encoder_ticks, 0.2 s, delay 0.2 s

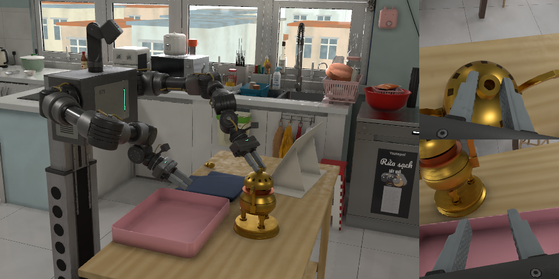R joints 87 25 -107 125 -71 -73 -8, 568 -126 191, 86 17 -49, 21 -98 2, 44. L joints 96 6 -104 63 -45 -21 -51, 787 28 250, 71 -19 -68, -26 -97 0, 27. Torso joints 770. Base. Camera 1401 -1528 842, -45 85 -28, 88 47 2
3039,2330,831,3473,1244,1214,1958,44,3137,2118,862,2769,1536,1808,1470,27,770,0,0,2048

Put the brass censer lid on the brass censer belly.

3038,2329,832,3474,1237,1213,1964,44,3123,2119,856,2771,1552,1798,1466,0,771,0,0,2048
